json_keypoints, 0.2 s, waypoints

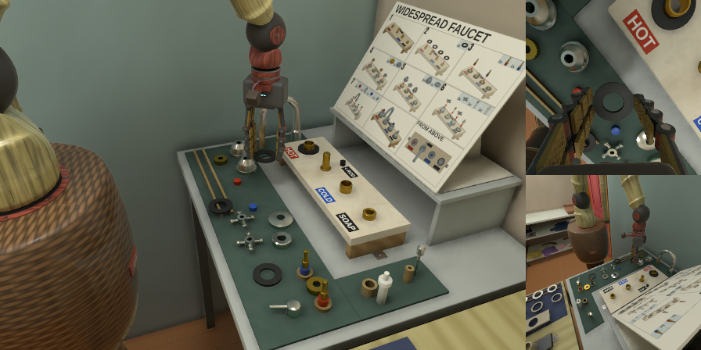R 486 260 103, -1 0 -100, 93 -38 -1, 55. Camera 398 -597 599, 8 83 -55, 100 -10 -1
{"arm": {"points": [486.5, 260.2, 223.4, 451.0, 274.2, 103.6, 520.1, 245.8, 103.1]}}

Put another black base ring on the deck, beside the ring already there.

{"arm": {"points": [523.3, 257.2, 237.7, 495.7, 278.2, 117.6, 550.3, 234.2, 117.8]}}
